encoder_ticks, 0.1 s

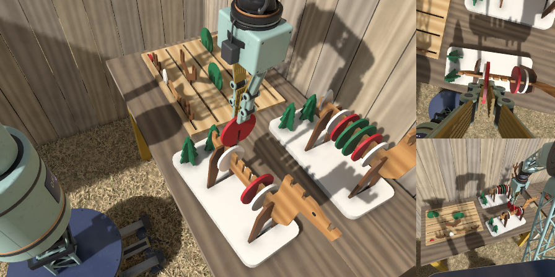R joints 25 23 107 2 50 -33, 649 -282 372, 1 2 -100, 11 -99 -2, 7. Torso joints 128. Base. Camera 336 -698 875, 31 57 -76, 89 -46 1
2334,2307,3268,2069,2620,1677,7,128,0,0,2048

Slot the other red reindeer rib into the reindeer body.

2346,2322,3278,2053,2593,1680,0,128,0,0,2048
